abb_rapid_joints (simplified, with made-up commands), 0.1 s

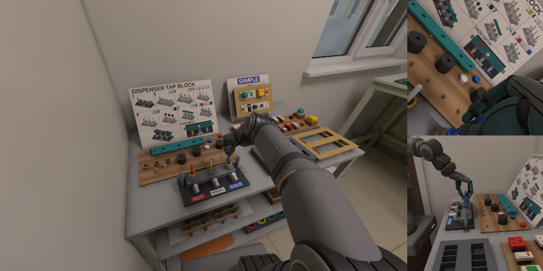R joints 7 -17 -6 118 16 46 -30, 420 -35 122, 0 0 -100, 99 15 0, 0, tips 13 32 104, 18 46 105, 3 45 105. Torso joints 414. Camera 24 141 539, 77 -15 -62, -20 -98 0
MoveAbsJ [7.2,-17.4,-5.7,118.0,16.0,45.7,-29.6], v10, fine, tool0;
g_MoveTo 0.4;
Set_thumb [13.3,32.4,104.1];
Set_index [17.5,45.8,105.3];
Set_middle [3.0,45.1,105.2];
Set_torso [413.7];

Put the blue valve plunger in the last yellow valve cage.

MoveAbsJ [7.3,-17.3,-6.5,118.7,16.3,45.1,-30.8], v80, fine, tool0;
g_MoveTo 0.0;
Set_thumb [13.1,33.8,103.6];
Set_index [17.5,45.3,105.2];
Set_middle [3.1,43.8,104.6];
